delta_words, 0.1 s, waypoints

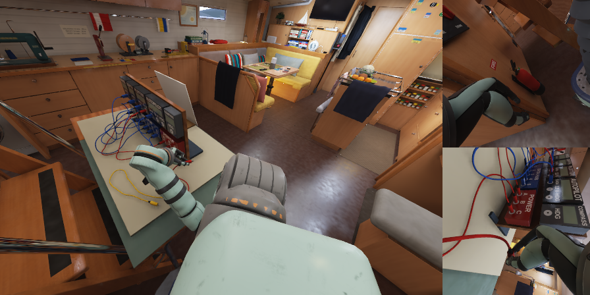R -106 453 409, 63 74 22, -32 0 95, 2, tips 11 28 105, 13 48 106, 6 38 53. L -192 878 -379, 0 100 0, 89 0 -46, 13, tips 13 -21 105, 13 -57 105, 5 -37 62. Base. Head -72 40. Camera 1415, 6 66 75, 100 -8 0

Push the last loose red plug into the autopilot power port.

R left 92 up 32 near 9 tipaway 0 close 2t503509497i502490497m500499502 L right 0 tipaway 0 open 1t500500500i500500500m500500500 B499500500 E502500
